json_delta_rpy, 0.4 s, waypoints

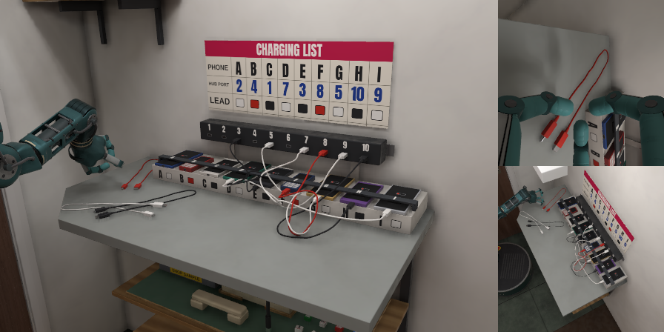R 429 309 70, 64 48 -60, 76 -26 59, 22, tips 0 -19 137, 17 10 137, -17 10 137. Base. Camera 146 -1018 491, 46 82 -33, 87 -50 -3

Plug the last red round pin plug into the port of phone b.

{"arm": {"position": {"x": 0.9, "y": -11.5, "z": 0.8}, "rotation": {"roll": 9.5, "pitch": 16.4, "yaw": -26.1}, "thumb": {"thumb_x": 0.0, "thumb_y": 0.0, "thumb_z": 0.1}, "index": {"index_x": 0.1, "index_y": 0.3, "index_z": 0.2}, "middle": {"middle_x": -0.1, "middle_y": 0.3, "middle_z": 0.1}}}
